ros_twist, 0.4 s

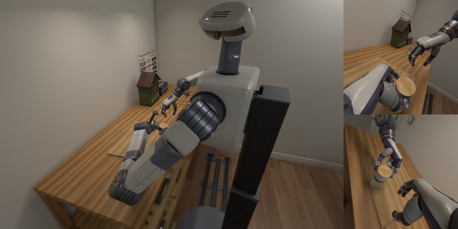R 433 -230 150, 0 0 -100, 64 77 0, 46, tips 15 16 124, 24 78 125, 6 77 125, -10 40 66, -21 39 59. L 419 -104 120, -37 -67 -64, -87 50 -1, 34, tips 14 -12 125, 14 -77 125, 6 -45 62, -10 -43 56, -22 -42 51. Base. Camera -70 616 711, 43 -75 -50, -87 -49 -1

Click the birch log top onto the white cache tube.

right_twist: {linear: {x: 0.000, y: 0.000, z: 0.000}, angular: {x: 0.00, y: 0.00, z: 0.00}}
right_gripper: {position: 0.046}
right_thumb: {thumb_x: 0.000, thumb_y: 0.000, thumb_z: 0.000}
right_index: {index_x: 0.000, index_y: 0.000, index_z: 0.000}
right_middle: {middle_x: 0.000, middle_y: 0.000, middle_z: 0.000}
right_ring: {ring_x: 0.000, ring_y: 0.000, ring_z: 0.000}
right_little: {little_x: 0.000, little_y: 0.000, little_z: 0.000}
left_twist: {linear: {x: 0.000, y: 0.000, z: -0.015}, angular: {x: 0.00, y: 0.00, z: 0.00}}
left_gripper: {position: 0.019}
left_thumb: {thumb_x: 0.004, thumb_y: 0.000, thumb_z: 0.000}
left_index: {index_x: 0.000, index_y: 0.000, index_z: 0.000}
left_middle: {middle_x: 0.000, middle_y: 0.000, middle_z: 0.000}
left_ring: {ring_x: 0.000, ring_y: 0.000, ring_z: 0.000}
left_little: {little_x: 0.000, little_y: 0.000, little_z: 0.000}
cmd_vel: {linear: {x: 0.000, y: 0.000}, angular: {z: 0.000}}
